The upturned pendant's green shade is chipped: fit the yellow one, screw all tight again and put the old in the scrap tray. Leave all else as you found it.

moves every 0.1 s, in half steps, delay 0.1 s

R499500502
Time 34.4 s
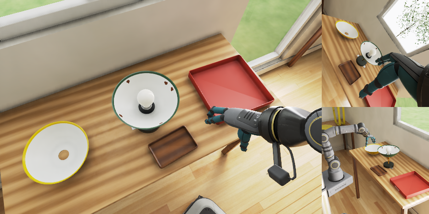C562 R538608289500600500429500570081t513490603i518589604m503590605e574571197

B504499500
B515498500
B530495500
B543493500
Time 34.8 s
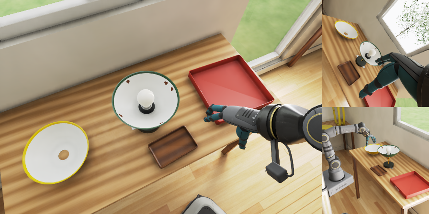C562 R535608293500600500429500570081t513490603i518589604m503590605e570571202

B554491500
B560491500
B563491500
B560491500
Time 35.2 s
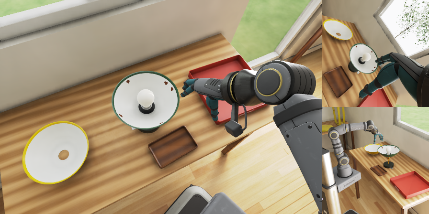C562 R521609313500600500429500570081t513490603i518589604m503590605e556571221

B554491500
B543493500
B530495500
B515498500
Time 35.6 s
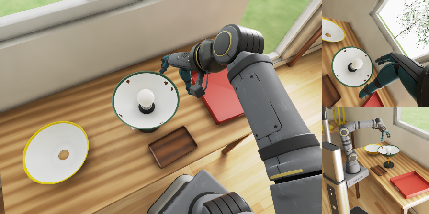C562 R509609329500600500429500570081t513490603i518589604m503590605e545571235

hold
hold
hold
hold
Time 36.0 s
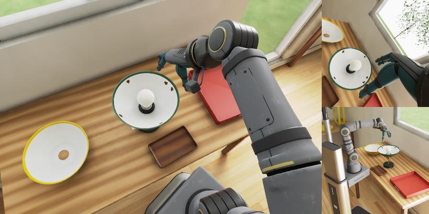C562 R509608329500600500429500570081t513490603i518589604m503590605e544571236

hold
hold
Ri501500500
Ri502500500m501500500
Rm502500500
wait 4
R490500508500514500500t500501500i500497501m500498500
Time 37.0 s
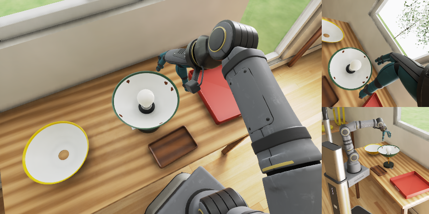C562 R509608329500600500429500570081t513490603i520589604m505590605e544571236

R476500512500530500500t500503501i500496501
R453502523500562500500t500517504i500490503m500490501
R434504532500590500500t500502501i500499500m500497500
R424518538500612500500
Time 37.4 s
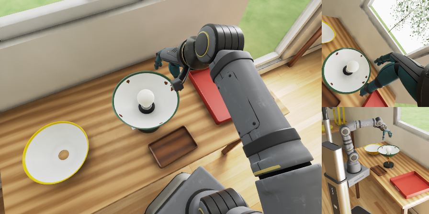C562 R503609331500600499452501588071t513499606i520583606m505583606e542571236

R424536536500624500500
R436560530502630501500
R449578528504630499500
R461588523504626499500
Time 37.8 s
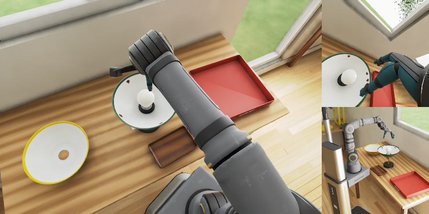C562 R492617336500600498523502597078t513493604i519582606m505585605e535570248

R468588518504614499500
R478574513504584499500
R488558507502550499500
R495534503
